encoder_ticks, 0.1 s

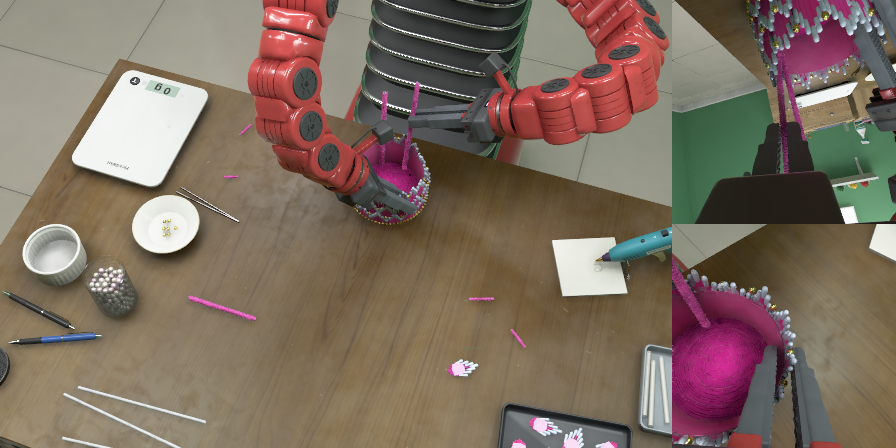R joints -29 33 14 -11 29 -26 37, 563 95 49, -33 53 -78, 75 65 12, 12. L joints 5 7 29 23 123 -35 99, 470 83 145, -7 -86 -50, 98 -16 14, 6. Torso joints 632. Camera 1285 271 1212, -48 -20 -86, -34 94 -3
1718,2425,2207,1925,2378,1752,2466,12,2100,2132,2380,2313,3453,1645,3173,6,632

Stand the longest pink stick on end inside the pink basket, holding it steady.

1718,2425,2206,1926,2378,1751,2467,9,2093,2126,2378,2310,3432,1646,3152,6,632
